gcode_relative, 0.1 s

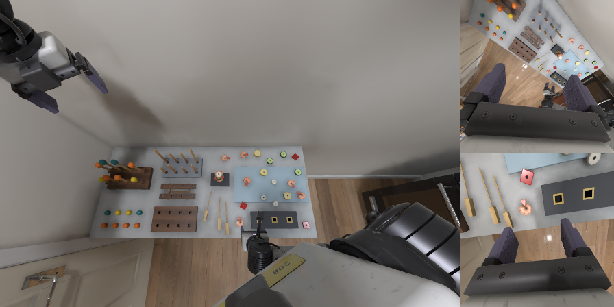R 119 -80 163, 31 -17 -94, -49 -87 0, 70. L 593 134 637, 0 0 -100, 0 -100 0, 94. Base. Head -30 69. Camera 208 -28 925, 31 -18 -93, -50 -86 0

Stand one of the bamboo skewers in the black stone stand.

T1 G91 G1 X7.7 Y8.6 Z-10.2 A1.7 B3.0 C0.2 S34.4
